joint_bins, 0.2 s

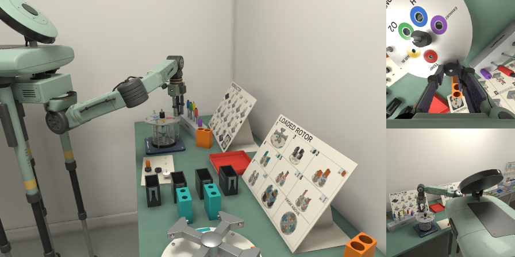R joints 12 110 -81 91 -70 98 -80, 646 313 179, 0 0 -100, 31 95 0, 27. Torso joints 618. Base. Camera 986 -1035 624, -18 91 -36, 98 18 -3

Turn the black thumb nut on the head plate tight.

129 136 120 127 136 121 215 39 128 128 128 128
